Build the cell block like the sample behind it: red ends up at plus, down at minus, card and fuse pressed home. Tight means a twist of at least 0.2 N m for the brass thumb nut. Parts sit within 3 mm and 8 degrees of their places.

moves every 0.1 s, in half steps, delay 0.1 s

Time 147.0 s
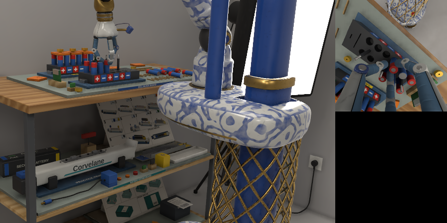C514 R443558652507599509444511418019t500484646i517508646m484507646e493463595

hold
hold
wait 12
Ri497500499m503501499
Rt500497500i499502500m500503500
Rt500495501i501503501m498504501
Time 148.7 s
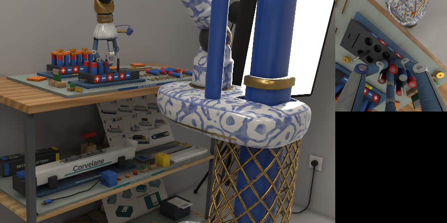C514 R443558652507599509444511418019t500484646i517508646m484507646e492463595

R500496500i501503501m498504501
R500476500i501502501e509496495
R503448501t500498500i502502500m498502500e520488498
R516426510500510500500t500498500i502501500e533476504
R530416522501522502500e541470510
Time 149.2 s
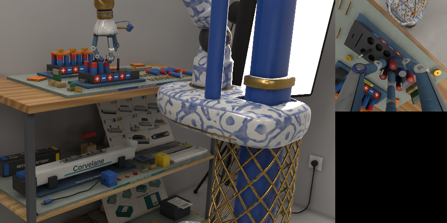C514 R443553652506599509444511418027t500478646i518511647m481511646e495461595

R555446541499538504500e535476510
R578486559500554506500e520486510
R587514566500562506500e506492513
R589524568499562504500e495496516
R591528567499562504500e488500521
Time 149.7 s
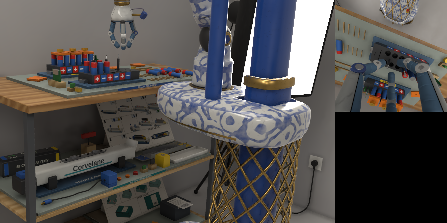C514 R456542662505600507420508440030t500477646i520512647m480512646e502456598

R591530565499564504500e481504527
R589530566501564504500e476504535
R587528566501562504500e473506545
R589528568499562504500e470508556
R589528568499562503500
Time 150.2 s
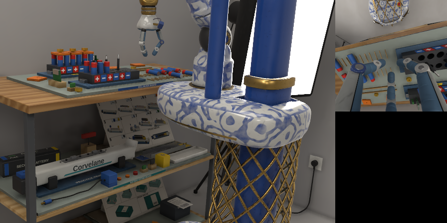C514 R482551682502600504400502500030t500477646i520512647m480512646e497456607

R589528566499562503500
R588528564499562503500e472518581
R584528563498560501500
R576528559498554501500
R553530541500538500500
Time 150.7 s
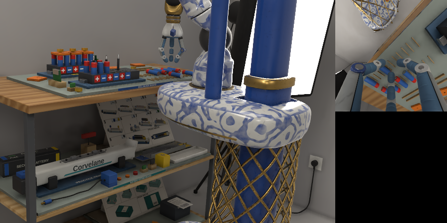C514 R506559699500600500416500554030t500477646i520512647m480512646e490460628

R530532520502520499500
R510520505502506499500
R503506501
hold
R500500500500500500500
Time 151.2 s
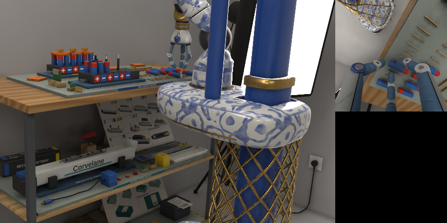C514 R513565705500600500427500569030t500477646i520512647m480512646e489463639

hold
hold
hold
R509520508e492512520
R518540515
R516546516
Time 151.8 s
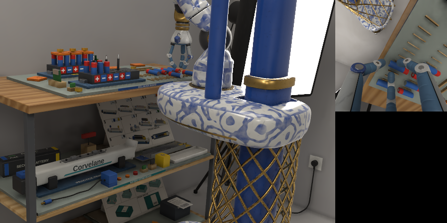C514 R514566706500600500427500569030t500477646i520512647m480512646e488464640

R509540508
R505528503
R501516502t500502500i497498500m502499500
Rt500505500i495497500m504498500
R498502501m504498500
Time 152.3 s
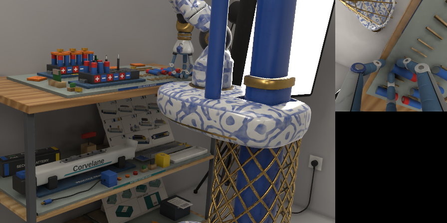C514 R517575708500600499427500569030t500477646i520512647m480512646e487468648

Rt500505500i496497500m504497500
R499500503t500501499i497498498m502499499
Rt500501499i495498497m504498498
hold
hold
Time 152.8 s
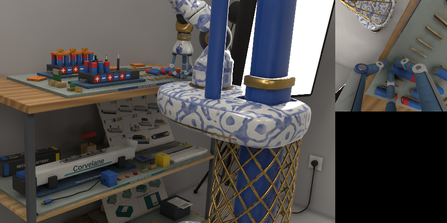C514 R516576708500600500427500569021t500483646i516508647m483509646e487468648

hold
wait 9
Ri495499498m504499498
R500490500503500501500
R499480503506500504500t500501499
R495474504507500508500
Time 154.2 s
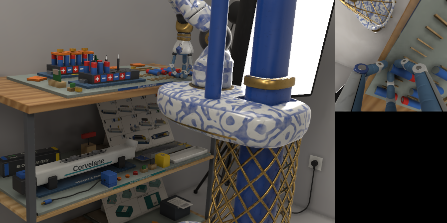C514 R516575709500600500427500569020t500483646i516508646m483508646e487467647

R493474504507500508500e516482484
R492476507509500510500e518482484
R490476508510500511500e524478484
R489478512513500513500e531474486
R488480514515500514500e534474487
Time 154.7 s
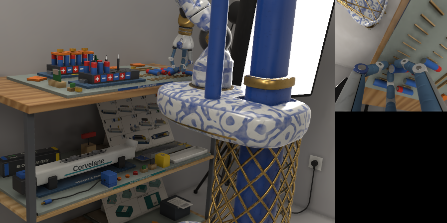C514 R514569710491599508428488568019t500484645i516508646m483508646e493462643

R485484513516500516500e533476491
R483486514514500517500e534478493
R482486516513500515500e532480496
R484484516513500515500e534482493
R487478513513500513500e534480489
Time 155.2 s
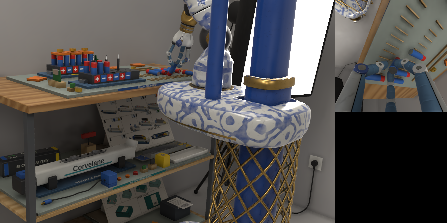C514 R509564715478595521431470566019t500484645i516508646m483508646e501456641

R490476509512500511500e532482488
R495484504507500508500
hold
hold
hold
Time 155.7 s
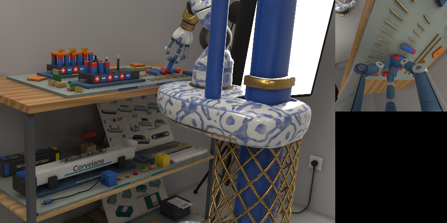C514 R507560717470591528434459563019t500484645i516508646m483508646e507452638

hold
hold
hold
hold
hold
R497496499499498498500
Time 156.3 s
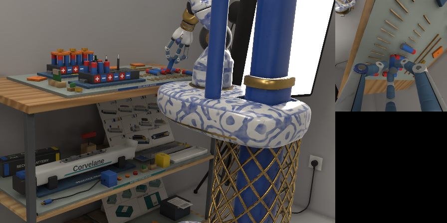C514 R507560717470591528434459563019t500484645i516508646m483508646e507452639

R489480493501492496500
R475462481503482491500
R452458463505464484500
R431464451506448479500e500494430
R423468445507440477500e486502431
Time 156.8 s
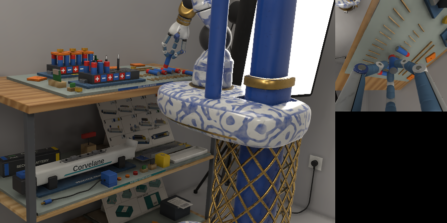C514 R502554712473593526423463552019t500484645i516508646m483508646e510449630

R423468443506440475500e483504434
R423468443503440476500e488506443
R421466444501438479500e491508453
R423466443500438481500e493506460
R423468443500438481500
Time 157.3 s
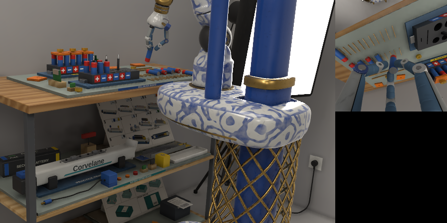C514 R481545697482597518402482500019t500484645i516508646m483508646e506451613

R423468443498438482500
R421468444497438484500
R421466444497436484500e496504495
R423466445496438487500e487506498
R423468445494438487500e482508504
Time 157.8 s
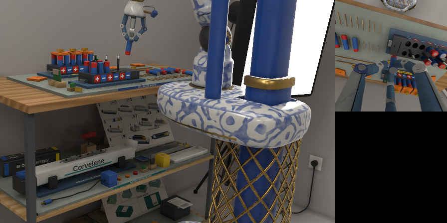C514 R461536681491599509416498445019t500484645i516508646m483508646e505452608

R424472447492438488500e475510508
R429496450492442490500e467516509
R439520455491450492500e462520506
R462536473494470496500e470518504
R484538489498488501500e481512500
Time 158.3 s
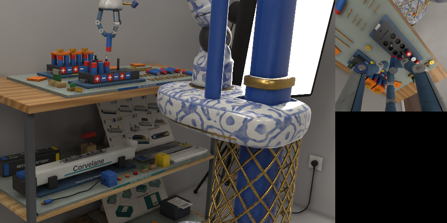C514 R442534667500600501457501410019t500484645i516508646m483508646e497456609

R497524499499496503500
hold
hold
R502500499
hold
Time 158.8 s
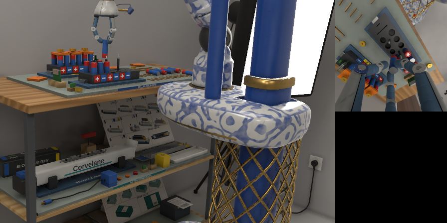C514 R440539666500600500462500407019t500484645i516508646m483508646e495457609

hold
hold
hold
hold
hold
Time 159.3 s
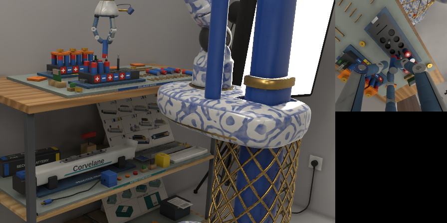C514 R440539665500600500462500407019t500484645i516508646m483508646e495457609

hold
hold
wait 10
R500514500510500497500
R501530497515500495500
R501546496511500496500
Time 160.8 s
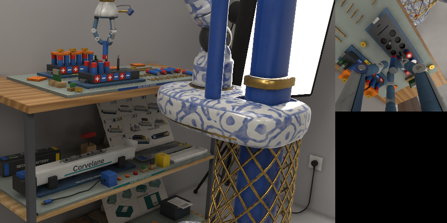C514 R440540666501600502462502407019t500484645i516508646m483508646e495458608

R502550499
R501542502502500499500
R502528499
R499524498e487510494
R500526500e485512494
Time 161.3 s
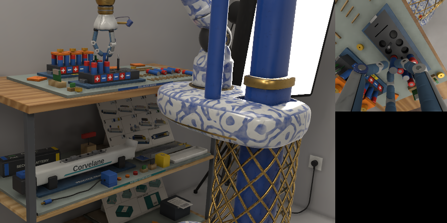C514 R440551665503600508462508408019t500484645i516508646m483508646e491460605

R500530500
R502530499
R501518502
hold
hold
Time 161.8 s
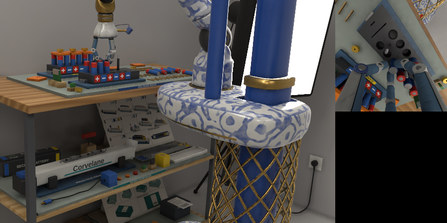C514 R440558665503600508462508408019t500484645i516508646m483508646e488463605

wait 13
Rt500499501i497500499m503500499
R500496500t500497501i500502500m501501500
R500476500t500495502i502503501m499502501
R503450501500502500500t500495502i503503501m498503501
R521432512500512500500t500496501i504503500m498503500e532478500
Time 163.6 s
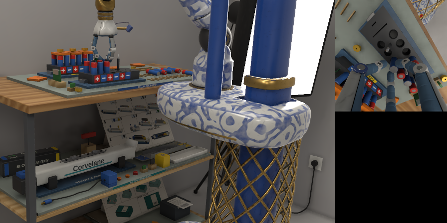C514 R440555666502600508462508408024t500480646i517510646m482510647e489462605

R544430526499526503500i503502500m498502500e537474503
R568462541499542503500i501501500e530478509
R585500554499552503500e517486513
R593520560499558504500e506494517
R595524559499560504500e500496519
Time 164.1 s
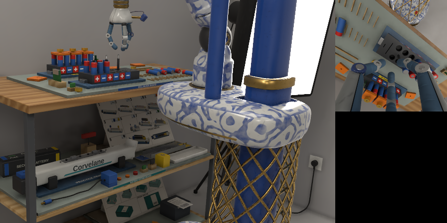C514 R453545674502600507438506422030t500477647i520512647m480512647e497457607

R597524559499560503500e492500526
R595524559499558503500e487504532
R593524560499558503500e483508537
R595524559499560503500e479510545
R595524559498560501500e478512554
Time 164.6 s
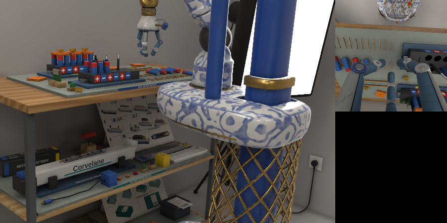C514 R481552692501600504404502472030t500477647i520512647m480512647e495456615

R593522560500558500500e477516560
R593522558500558500500e478520568
R595524559500560500500e481524576
R595524559498560501500e486528585
R593522558499558503500e491532589
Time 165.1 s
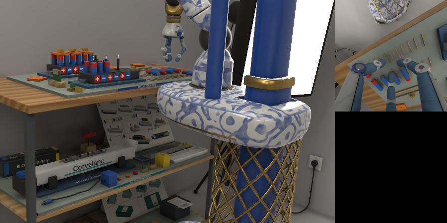C514 R507559708501600501404500527030t500477647i520512647m480512647e490461633

R591522559500556500500e498534589
R584522552500552500500e504534583
R566516542500540500500e507528565
R543510528500526500500
R521504514502514499500
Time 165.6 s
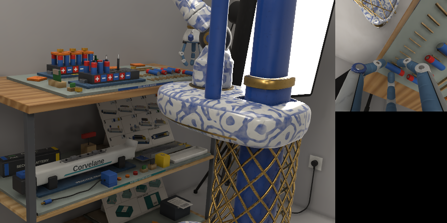C514 R528564721500600499425500566030t500477647i520512647m480512647e490470656

hold
hold
hold
hold
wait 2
R511520507
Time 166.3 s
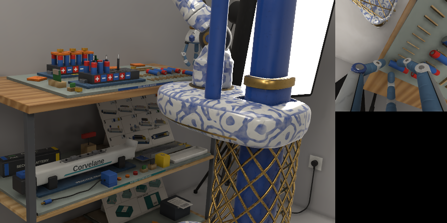C514 R529564722500600500428500569030t500477647i520512647m480512647e490471658

R518540515
R515546514
R509540508
R504530501e495518516
R502518499t500503500i498498500m502498500
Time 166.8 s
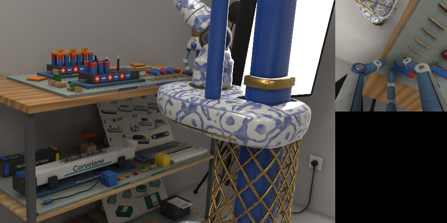C514 R532573725500600500428500569030t500477647i520512647m480512647e491474664

R498508501t500505500i496497500m504497500
Rt500505500i496497500m504497500
R499500503t500505500i495498500m505498500
Rt500502499i497499499m503499499
Rt500502499i496498498m504498498
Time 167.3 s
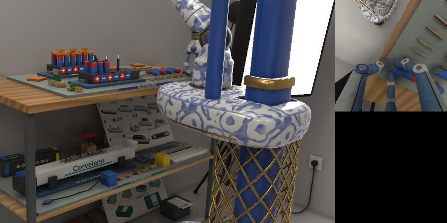C514 R532576725500600500428500569021t500483647i517509647m483509647e490476666

Rt500501499
R500500500i496499498
hold
R500498500
R498490501501500502500
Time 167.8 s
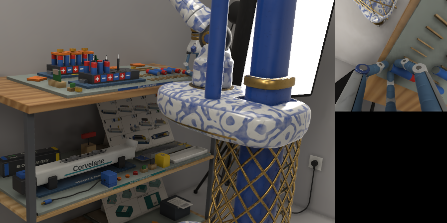C514 R532576725500600500428500569019t500485646i517508646m483508646e490476666

R497480503504500505500
R495474504506500506500
R496474506509500508500
R494474506509498510500
R490474509510500511500
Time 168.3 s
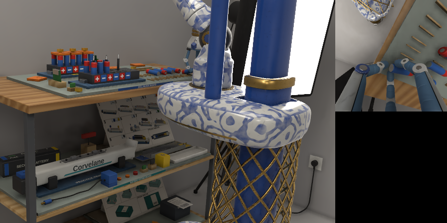C514 R531571726496600504428494569019t500485646i516508646m483508646e493472663

R487478513513500515500
R485482513513500515500
R485484513513500515500e520480491
R483486514516500516500e518482492
R484486516516500516500e521482493
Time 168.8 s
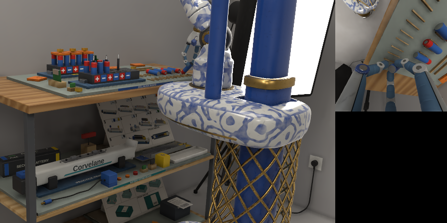C514 R528566729485598514429479567019t500485646i516508646m483508646e499466660

R484484516513500515500
R487478513513500513500
R490476509510500511500
R495484504506500506500
hold
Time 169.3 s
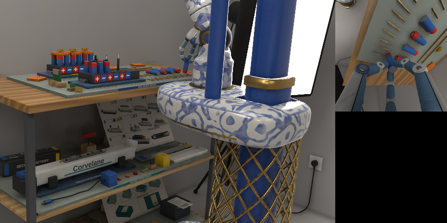C514 R523561733473593526433462564018t500485646i516508646m483508646e504461658

R500498500
hold
hold
hold
R479492480501492496500
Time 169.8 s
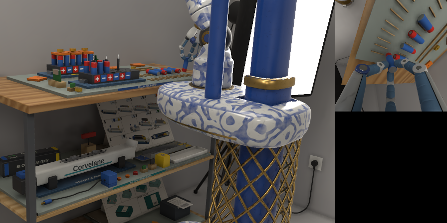C514 R523560734471592528433460563018t500485646i516508646m483508646e505460657

R457482457499484492500
R437470436500478487500e489472415
R425466424499474484500e487472397
R418466417497472484500e491478394
R418464415497470484500e489488396
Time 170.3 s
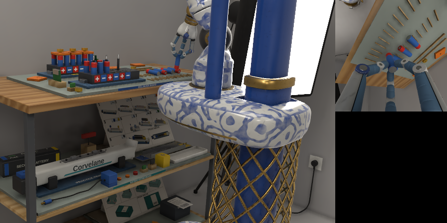C514 R513555724474593525424465554018t500485646i516508646m483508646e503454640

R418464417497468484500e484498398
R416464416495468485500
R416464416495470485500
R416464418495470485500
R416464418493468485500e483524423
